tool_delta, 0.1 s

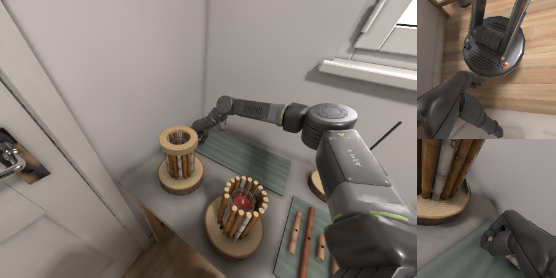R -11 456 503, 1 100 3, -99 1 10, 0, tips 15 39 125, 17 51 126, 6 44 71, -9 40 64, -21 40 57. L -298 632 -64, -48 88 -4, -88 -48 2, 96, tips 15 12 123, 21 -106 124, 4 -106 125, -13 -107 122, -28 -104 102. Base. Head -24 32. Camera 1271, 4 65 76, 100 -7 0

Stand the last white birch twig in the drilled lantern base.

R501502508500503500500t500503499i500497499m500500500r500500500l500500500 L500500500 B500500500
